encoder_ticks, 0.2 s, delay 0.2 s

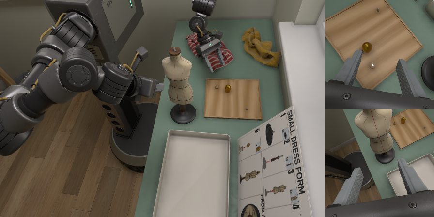R joints 127 79 -99 124 -68 44 -110, 384 -326 1205, 5 66 -75, 100 -9 -1, 59. L joints 88 23 -111 118 -45 -41 -46, 513 50 938, 48 -37 -80, -61 -79 0, 58. Torso joints 789. Camera 657 -746 1745, -31 51 -80, 93 33 -14
3492,2946,918,3462,1278,2551,798,59,3047,2310,787,3396,1535,1579,1523,58,789

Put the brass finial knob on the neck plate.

3492,2947,918,3462,1277,2552,797,59,2965,2328,761,3282,1677,1584,1365,58,789
